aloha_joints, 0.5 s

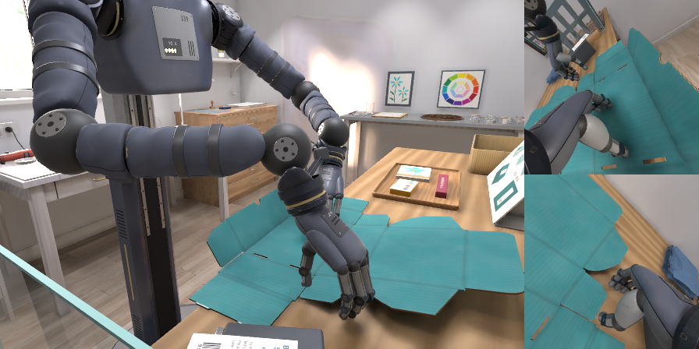R joints 38 26 -46 77 30 -68 32, 603 -191 886, -19 -1 -98, 98 3 -19, 52, tips 15 13 124, 21 80 125, 4 80 125, -13 81 122, -27 83 109. L joints 44 31 -73 87 70 -46 -32, 479 39 866, 1 -1 -100, -24 97 -1, 85, tips 15 3 126, 21 -95 126, 3 -100 125, -12 -99 122, -28 -100 105. Torso joints 835. Base. Camera 755 -585 1195, -54 79 -29, 83 56 -2
[0.762, 0.543, -1.269, 1.520, 1.228, -0.797, -0.551, 0.89, 0.015, 0.003, 0.126, 0.021, -0.095, 0.126, 0.003, -0.100, 0.125, -0.012, -0.099, 0.122, -0.028, -0.100, 0.105, 0.669, 0.462, -0.805, 1.337, 0.523, -1.187, 0.564, 0.54, 0.015, 0.013, 0.124, 0.021, 0.080, 0.125, 0.004, 0.080, 0.125, -0.013, 0.081, 0.122, -0.027, 0.083, 0.109, 0.835, 0.000, 0.000, 0.000]

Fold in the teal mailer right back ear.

[0.752, 0.536, -1.275, 1.489, 1.245, -0.791, -0.584, 0.73, 0.015, -0.011, 0.127, 0.021, -0.089, 0.127, 0.004, -0.094, 0.126, -0.012, -0.099, 0.122, -0.028, -0.100, 0.105, 0.619, 0.525, -0.834, 1.538, 0.519, -1.243, 0.619, 0.54, 0.015, 0.012, 0.124, 0.021, 0.080, 0.125, 0.004, 0.080, 0.125, -0.012, 0.080, 0.122, -0.027, 0.083, 0.109, 0.834, 0.000, 0.000, 0.000]
